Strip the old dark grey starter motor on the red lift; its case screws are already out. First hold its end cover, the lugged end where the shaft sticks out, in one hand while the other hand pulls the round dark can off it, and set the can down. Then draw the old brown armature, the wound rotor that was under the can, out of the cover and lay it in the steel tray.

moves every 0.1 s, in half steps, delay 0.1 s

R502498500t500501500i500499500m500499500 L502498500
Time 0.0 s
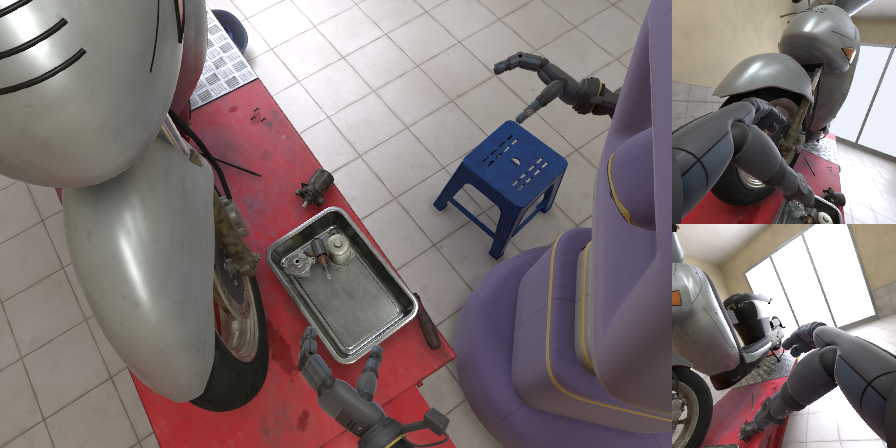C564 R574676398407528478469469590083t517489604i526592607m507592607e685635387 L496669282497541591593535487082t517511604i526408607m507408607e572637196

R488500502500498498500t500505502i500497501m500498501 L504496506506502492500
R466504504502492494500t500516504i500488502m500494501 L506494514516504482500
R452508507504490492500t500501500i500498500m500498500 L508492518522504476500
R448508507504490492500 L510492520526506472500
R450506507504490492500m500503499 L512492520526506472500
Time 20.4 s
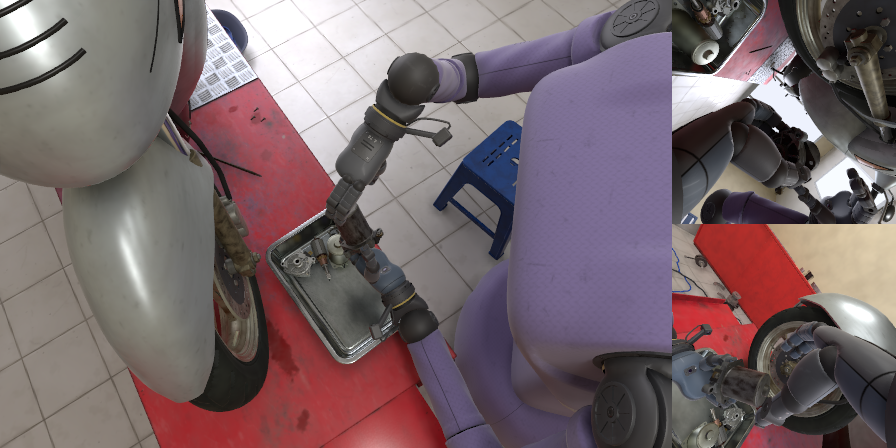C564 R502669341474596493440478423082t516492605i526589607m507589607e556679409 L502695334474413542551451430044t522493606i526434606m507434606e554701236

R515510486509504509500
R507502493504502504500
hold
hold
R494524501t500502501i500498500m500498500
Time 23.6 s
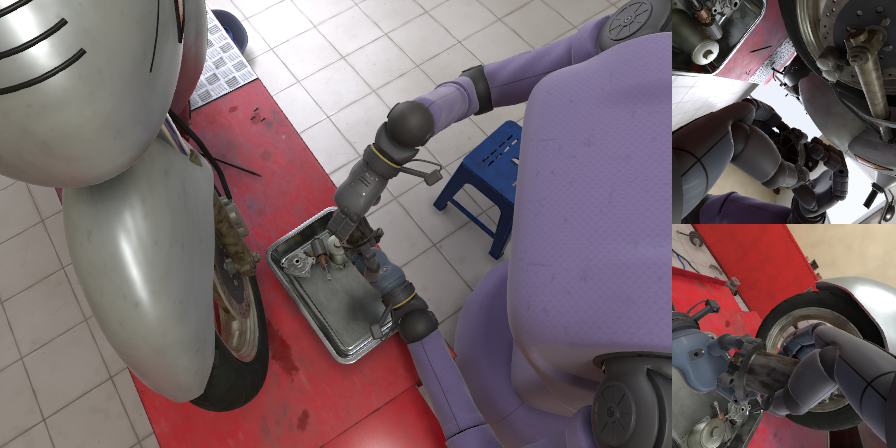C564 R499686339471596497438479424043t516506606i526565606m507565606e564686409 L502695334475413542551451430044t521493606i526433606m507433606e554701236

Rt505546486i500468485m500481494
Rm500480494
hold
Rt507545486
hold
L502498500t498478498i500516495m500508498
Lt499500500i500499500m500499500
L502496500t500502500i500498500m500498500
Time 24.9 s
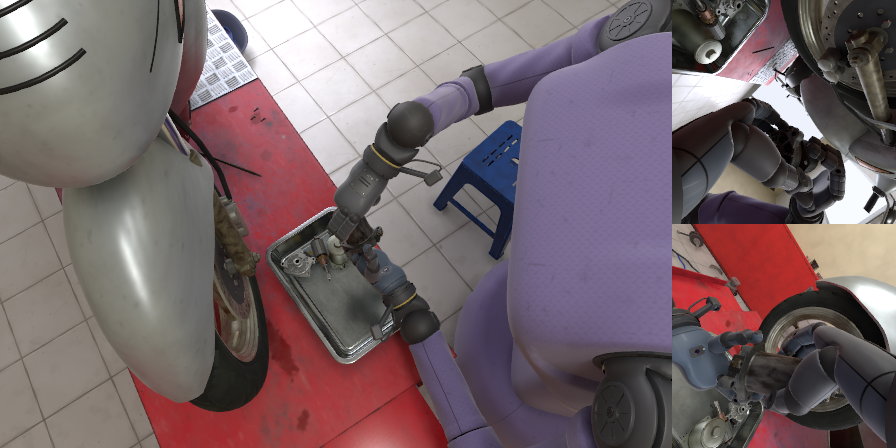C564 R499687339471596497438479424041t514507606i526564607m507564606e564686409 L502695334469416545547446431070t519505606i526419607m507419607e557701233

L509498493492502481500t498496500m500499500
L510498495492502479500
L508498495492504485500
Lt500499500
hold
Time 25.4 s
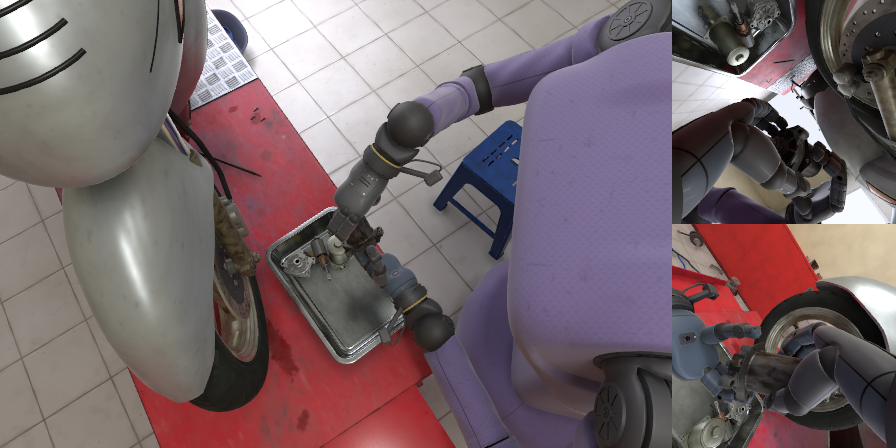C564 R499687339471596497438479424042t515507605i526564607m507564606e564686409 L504696332458425552535434434071t517503606i526416606m507416606e564701230

hold
L502498504504498504500t500494500i500506500m500506500
L501500506509496507500t500488500i500512500m500512500
Rt509545485 Lt500488500i500512500m500512500
Lt500488500i500512500m500512500
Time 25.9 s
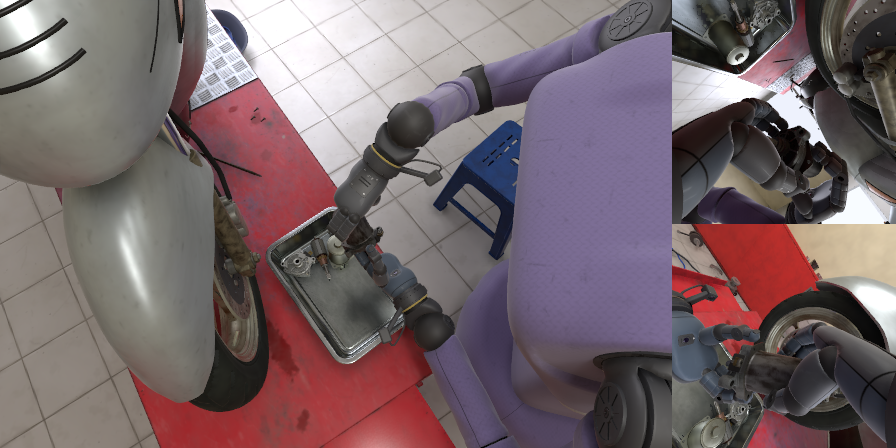C564 R499687339471596497438479424042t515507605i526564607m507564606e564686409 L504696333459422548538438432056t517496606i526424607m507424607e562701232

Lt500498500i500512500m500499500
L502496500t499502500i500512500
Lt500492500i500505499m500503500
Lt501473496i500517496m500509498
Lt503458488i500528491m500515497
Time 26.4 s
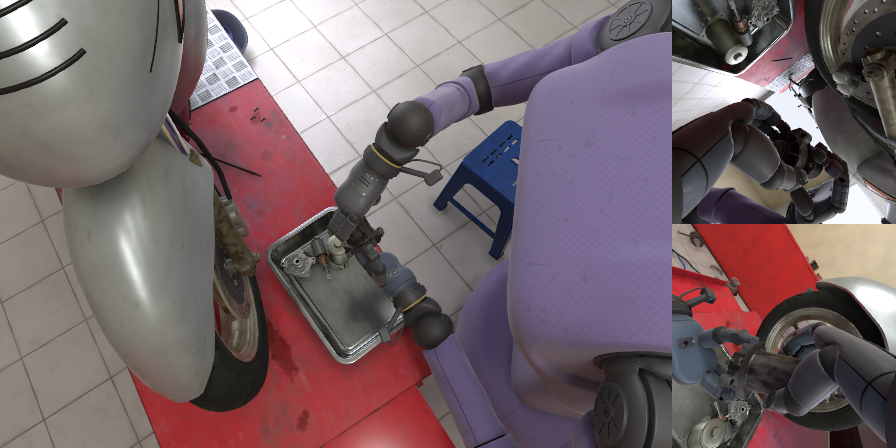C564 R499686339471596497438479424042t516507605i526564607m507564606e564686409 L504696333459422548538438432048t518493606i526429607m507429607e562701232

Lt503455485i500531488m500517496
Lt503454483i500532487m500519495
Li500533487
hold
Lt501460487i500528490m500516496
Rt509545485 Lt500467491i500524493m500514497
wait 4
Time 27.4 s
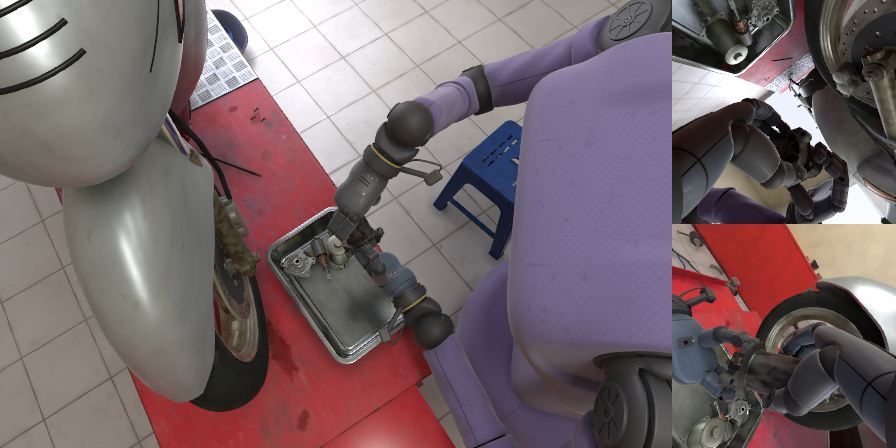C564 R499686339471596497438479424042t516507605i526564607m507564607e564686409 L504696333459422548538438432045t519491606i526430607m507430607e562701232

hold
hold
L502494500
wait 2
R497486506 L504500498
R491478511 L506504495
R488470515 L507510493t499465490i500526492
R484462522 L509516491t500461487i500529490m500516496
R484458524 L511514489t500459486i500530489m500517496
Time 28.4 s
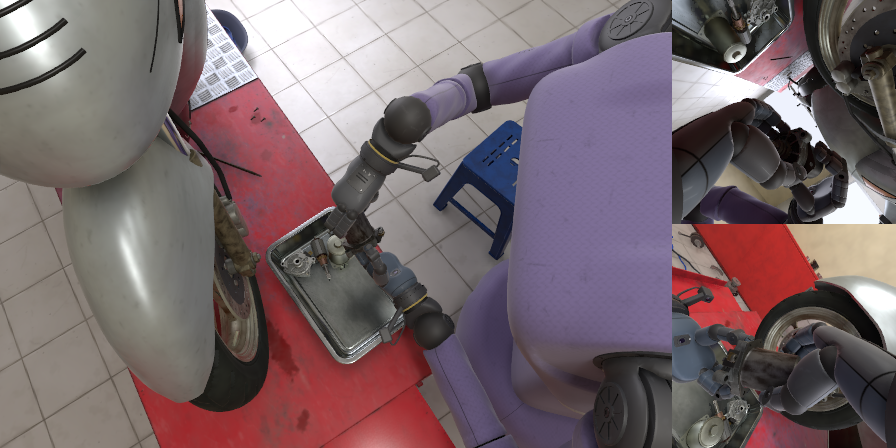C564 R496682342471596497438479424041t519508605i526564607m507564607e561683410 L505698332459422548538438432045t518490606i526430607m507430607e562701230

R483454526 L509510491
R479452528 L509512489
R481456526 L509510489
R490472515t504544485i500469485 L507506493
R496488504
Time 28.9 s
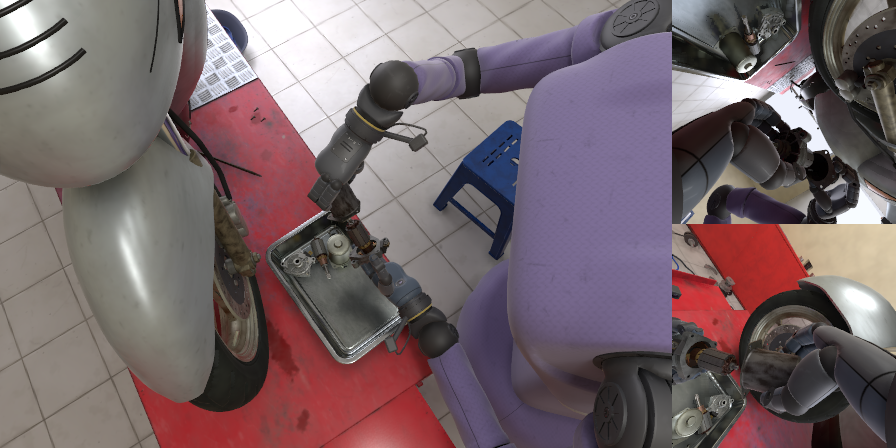C564 R491672348471596497438479424041t519508605i526564607m507564607e556677413 L507702329459422548538438432045t518490606i526430607m507430607e562700228

R500494500
hold
R500500504500500502500
R489524529509504507500
R478550559517508510500
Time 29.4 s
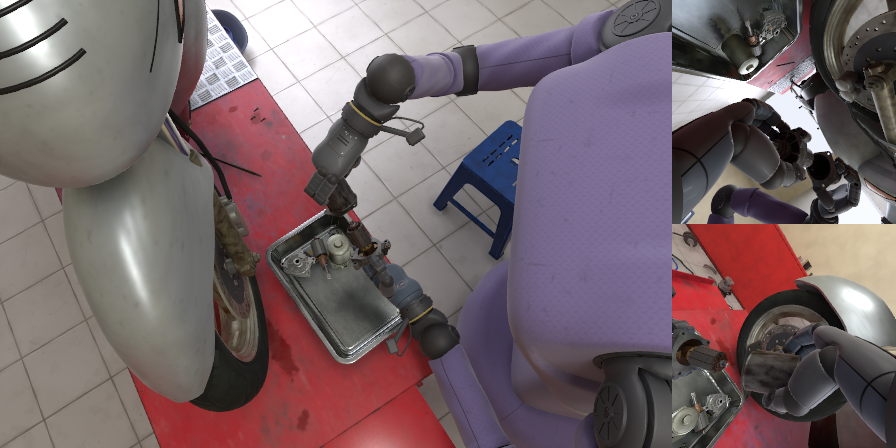C564 R490674351469595500438480424040t517508605i526564607m507564607e558677414 L507702329459422548539438432045t518490606i526430607m507430607e562700228

R473562571520510514500 L499496490494502501500
R471562571520510514500 L498496480488504503500
R471562571522510514500 L497498474484504504500
R471564571522510514500 L500498476484504504500
R471562569522510514500 L500498476484502504500
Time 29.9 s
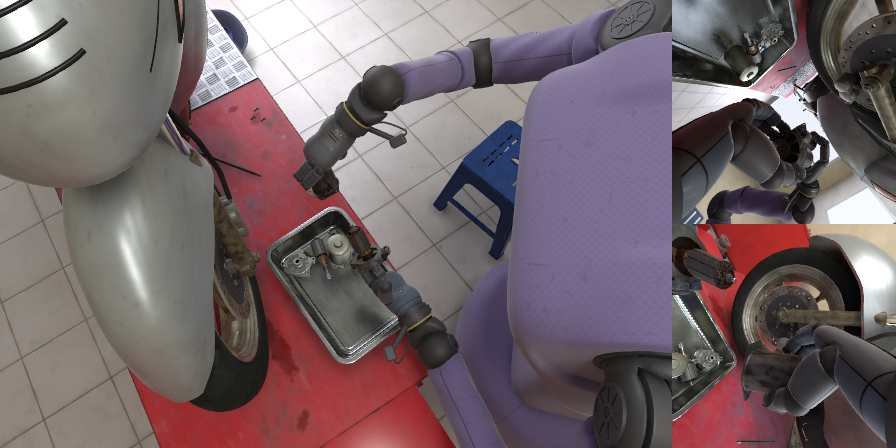C564 R482690369459589519434485427040t517508605i526564607m507564607e569681422 L506702325462427556538432437045t518490606i526430607m507430607e562697222

R471562571522512514500 L498498476484502504500
R471562569522512514500 L498498476486504503500
R471564571522510516500 L498498476486504503500
R471562569520510516500 L500498476486504503500
R473562569520510514500 L500498476484502504500
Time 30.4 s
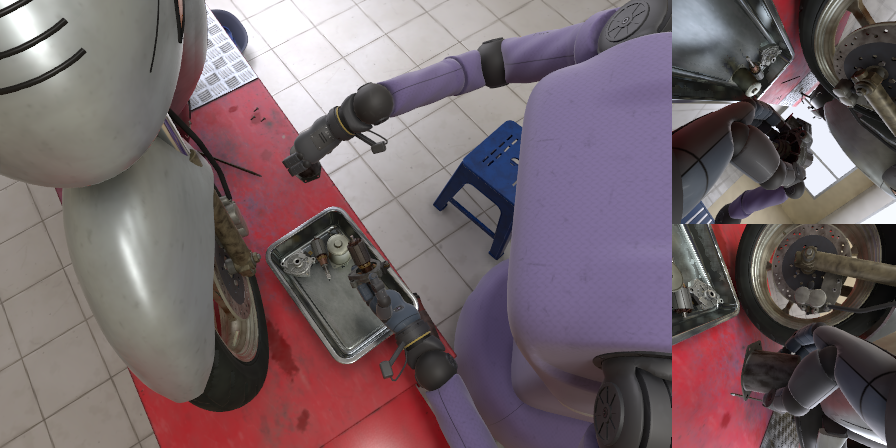C564 R472710391450576542427490432040t517508605i526564607m507564607e576684423 L506703318466435569538424447045t518490606i526430607m507430607e562693214

R474564563517510512500 L497498474484502504500
R478568555515508510500 L500498476486504503500
R480574542511506507500 L498496476486504501500
R487578531507504505500 L498496476484504502500
R492576521 L500498476484504504500
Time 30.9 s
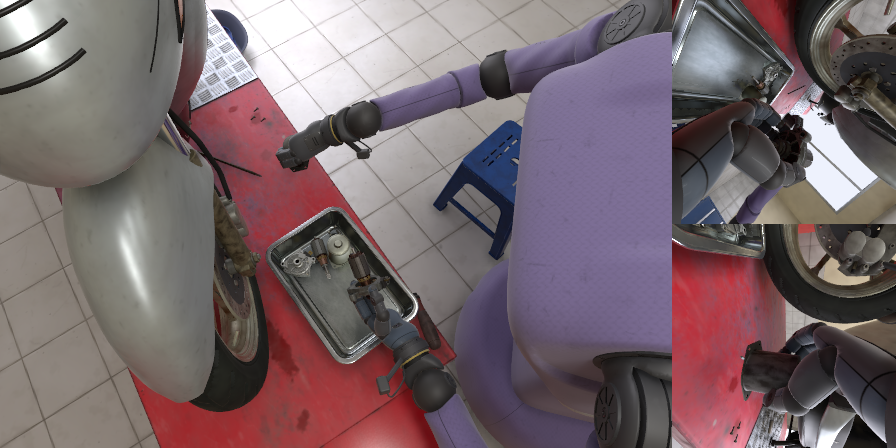C564 R466729405448566554424492435040t517508605i526564607m507564607e576689416 L505704313469445578538418457045t518490606i526430607m507430607e564689207

R495572513 L500498478486502503500
R499558506500500500500 L500498478486502503500
R500538502 L500496476484504504500
R502522500 L498496476484504504500
R502514498 L498498478486502503500t499459487
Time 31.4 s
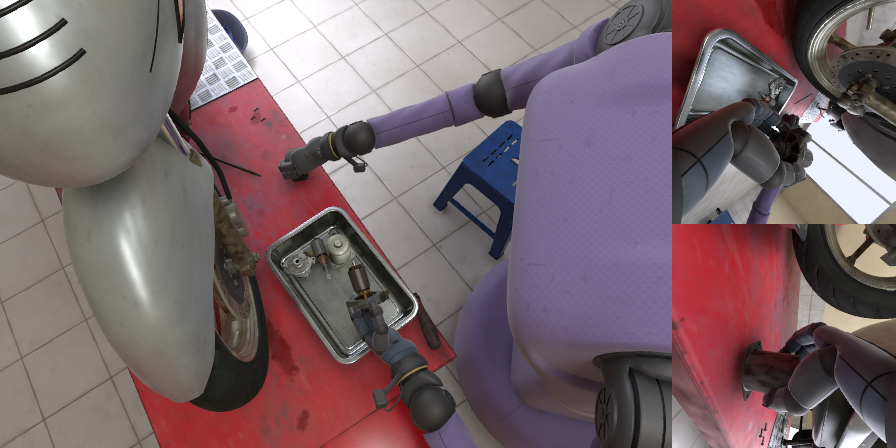C564 R465745408447565554424492435040t517508605i526564607m507564607e574692409 L504704306474456586539414468045t518490606i526430607m507430607e565684201

R502508500 L501496488
hold
L500496500t500462488i500528491m500516496
L500496500500500500500t499467491i500524493m500514497
hold
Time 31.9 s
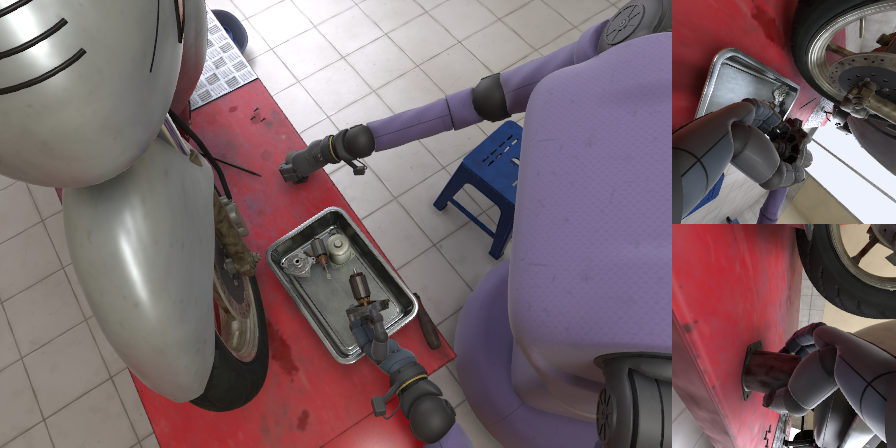C564 R465746408447565554424491435040t516508605i526564607m507564606e574692409 L504705304475460588540413472045t516490606i526430607m507430607e566683200

hold
Rt506534492i500476490m500485495
Rt502512499i500491498m500495499
Rt500499500i500501500m500501500
Rt500497500i500503500m500503500 Lt501467492
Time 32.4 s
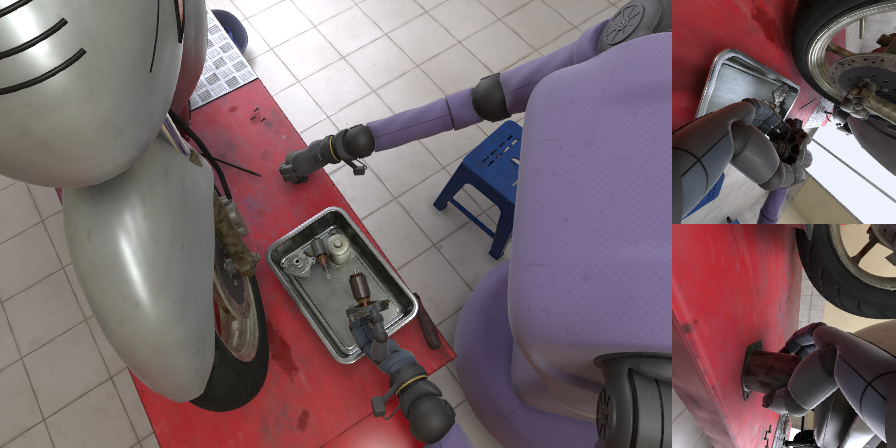C564 R464746408447565554424491435043t516506605i526565607m507565607e574692409 L504705304475460588540413472045t516490605i526430607m507430607e566683200

Rt500496500i500505500m500505500
Rt501490500i500516500m500514500
Rt501492500i500516500
R502496500t501497500i500510500
Rt500502500
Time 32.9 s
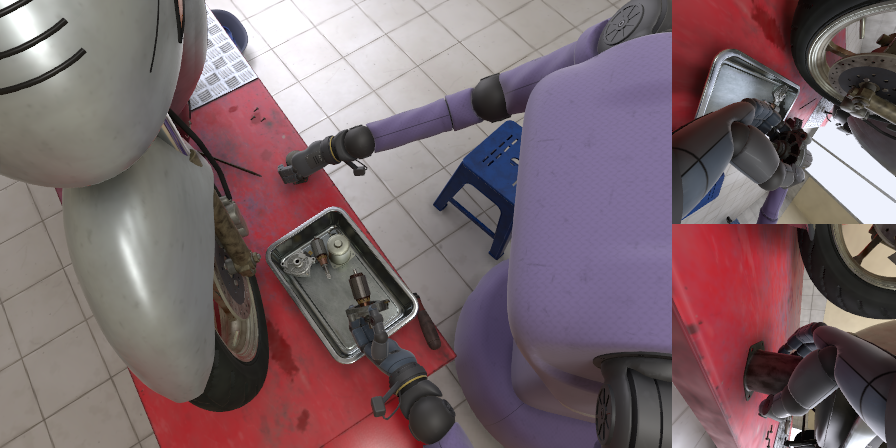C564 R465747408447565554424492436067t517497605i526580607m507580607e574692408 L504705304475460588540413472045t516491606i526430607m507430607e566683200

hold
R504492498t500502500
R516466484t500502500 Lt502467491
R531438469
R538426458498500498500
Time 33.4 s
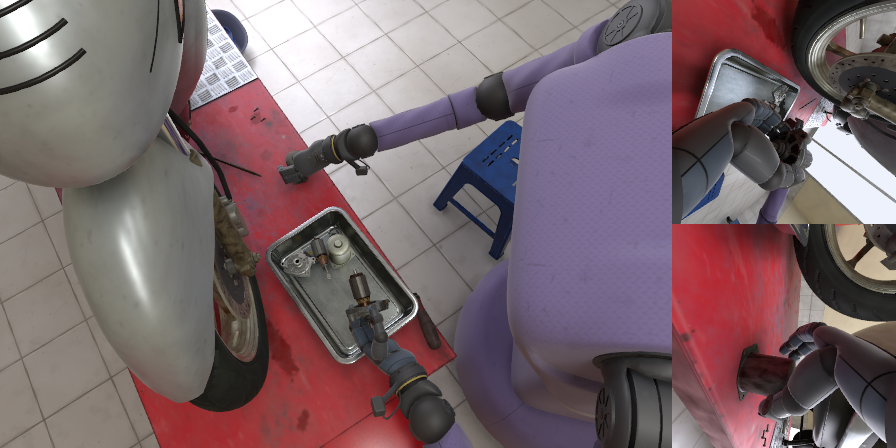C564 R468741404447565554424492436064t517500605i526580607m507580607e578693411 L504705304475460588540413472045t516491605i526430607m507430607e566683200

R539426450494502497500
R536430440487504495500
R535432430481504494500
R534430422475504491500
R534432420473504489500
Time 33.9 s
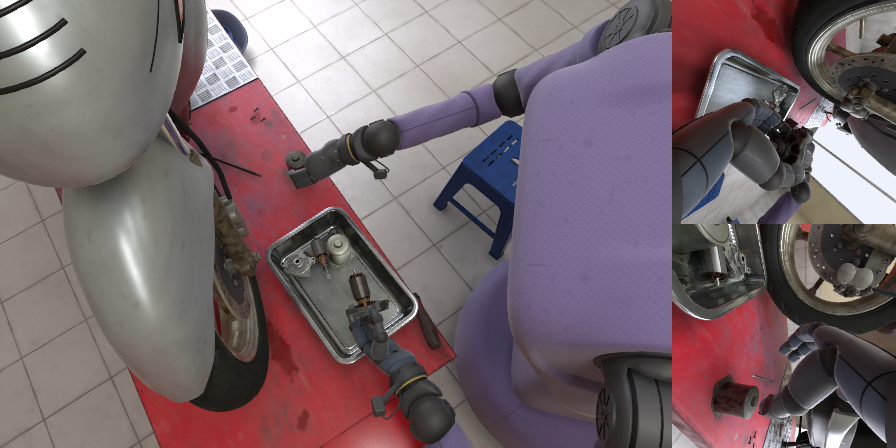C564 R478722387453575546422488439064t517501605i526580607m507580607e584695412 L504705304475460588540413472045t517490605i526430607m507430607e566683200

R534434420475506491500
R534436420475506491500
R534434418473504489500
R534434420473504489500
R534434420475506491500
